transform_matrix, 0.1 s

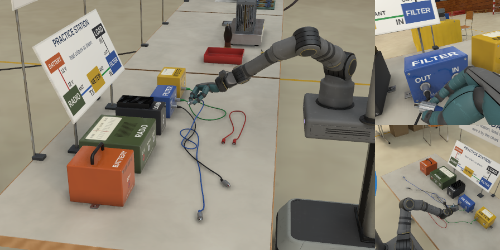R 611 119 68, 48 64 -60, 80 -60 0, 4, tips 13 27 104, 13 50 106, 6 38 53. Base. Camera 302 2012 821, 16 -90 -41, -98 -17 1
matrix: 0.361 0.797 0.484 0.611 0.478 -0.604 0.638 0.119 0.801 0.001 -0.599 0.068; gripper: 0.004; thumb: 0.013 0.027 0.104; index: 0.013 0.050 0.106; middle: 0.006 0.038 0.053
base: 0.000 0.000 0.000

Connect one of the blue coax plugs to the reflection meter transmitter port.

matrix: 0.448 0.666 0.596 0.614 0.402 -0.746 0.531 0.058 0.798 0.002 -0.602 0.065; gripper: 0.000; thumb: 0.015 0.038 0.100; index: 0.015 0.039 0.101
